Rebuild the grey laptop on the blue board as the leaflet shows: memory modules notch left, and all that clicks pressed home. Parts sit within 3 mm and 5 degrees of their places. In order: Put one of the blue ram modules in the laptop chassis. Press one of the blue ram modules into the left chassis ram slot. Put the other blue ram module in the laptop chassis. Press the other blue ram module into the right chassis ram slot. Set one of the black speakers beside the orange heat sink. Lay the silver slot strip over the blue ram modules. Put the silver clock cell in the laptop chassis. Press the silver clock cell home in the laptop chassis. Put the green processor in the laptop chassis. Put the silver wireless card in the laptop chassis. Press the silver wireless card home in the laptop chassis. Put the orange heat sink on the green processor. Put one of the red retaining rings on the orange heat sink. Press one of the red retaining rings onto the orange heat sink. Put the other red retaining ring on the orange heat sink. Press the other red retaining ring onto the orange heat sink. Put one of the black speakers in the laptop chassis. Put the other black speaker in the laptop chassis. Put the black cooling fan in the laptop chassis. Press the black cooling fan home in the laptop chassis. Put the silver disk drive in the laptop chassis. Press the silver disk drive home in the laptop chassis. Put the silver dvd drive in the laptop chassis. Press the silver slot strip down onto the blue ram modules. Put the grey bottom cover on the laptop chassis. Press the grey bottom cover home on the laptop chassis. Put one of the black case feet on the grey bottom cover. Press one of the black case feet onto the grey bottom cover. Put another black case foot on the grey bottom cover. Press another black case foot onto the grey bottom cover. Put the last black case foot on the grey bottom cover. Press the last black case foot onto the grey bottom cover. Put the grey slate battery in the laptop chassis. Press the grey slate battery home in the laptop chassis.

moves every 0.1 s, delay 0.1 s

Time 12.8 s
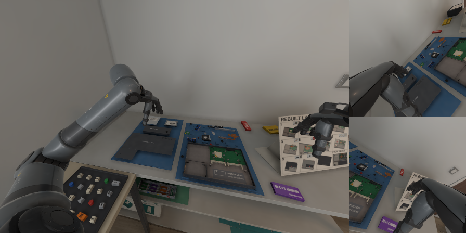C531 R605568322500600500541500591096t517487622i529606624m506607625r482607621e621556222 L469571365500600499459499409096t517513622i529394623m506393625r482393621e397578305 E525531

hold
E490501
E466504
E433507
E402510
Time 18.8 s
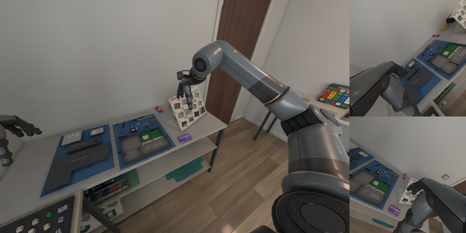C536 R507566372499600500466500594096t517487622i529606623m506607625r482607621e587553314 L379569307500600500535500406096t517513622i529394623m506393625r482393621e369576216 E480535

B513500490
B524500478
L500501505 B533499466
B542498458
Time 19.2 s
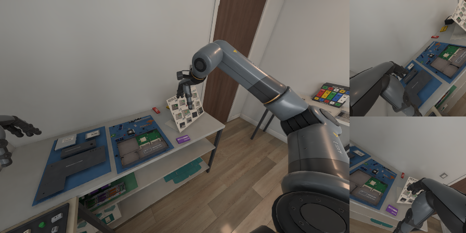C536 R507566372500600500466500594096t517487622i529606623m506607625r482607621e588553312 L379569307500600500534499406096t517513622i529394623m506393625r482393621e372576211 E480535

R503502503 B549498452
B555497449
R500501502 B560497445
R500500501 L500501502 B563497443
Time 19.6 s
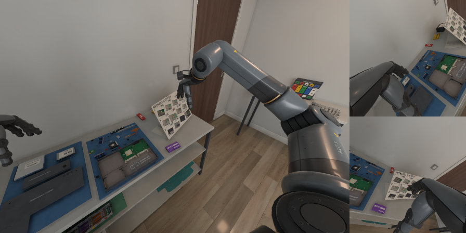C536 R507566372500600500466500594096t517487622i529606623m506607625r482607621e587553311 L379569307500600499534499406096t517513622i529394623m506393625r482393621e372576208 E480535

B563497443
B562497442
B560497444
B555497448
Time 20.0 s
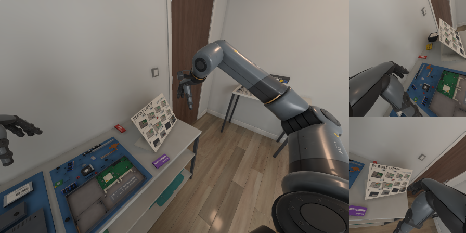C536 R507566372500600500466500594096t517487622i529606623m506607625r482607621e588553310 L379570307500600499534499406096t517513622i529394623m506393625r482393621e372576208 E480535

B549497455
B541498463
L501498496 B533499473
R500498496 L500498495 B523499481
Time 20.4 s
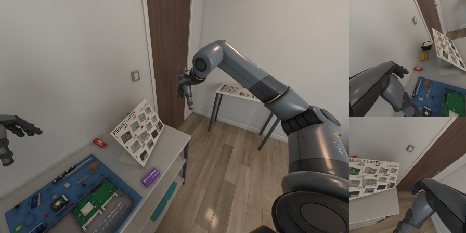C536 R507567372500600499466501594096t517487622i529606623m506607625r482607621e588553309 L379570307500600499534499406096t517513622i529394623m506393625r482393621e371575210 E480535

B512499489
R499498496
L500498495
hold
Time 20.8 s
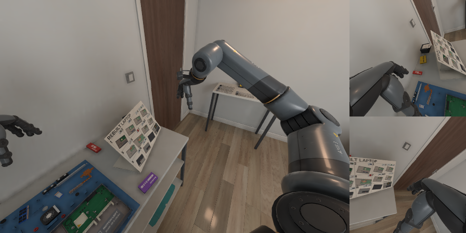C536 R506567372500600499466500594096t517487622i529606623m506607625r482607621e588553311 L379569307500600499534499406096t517513622i529394623m506393625r482393621e370575214 E480535

hold
hold
B500500500 E501500
E513504
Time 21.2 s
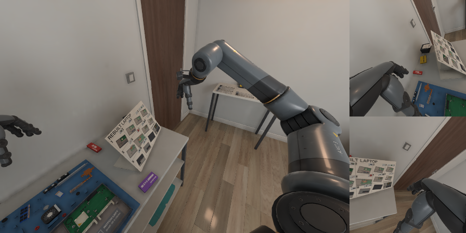C536 R507566372500600500466500594096t517487622i529606623m506607625r482607621e588553311 L379569307500600499534499406096t517513622i529394623m506393625r482393621e370576214 E480535

E539511
E572521
E604530
E628537
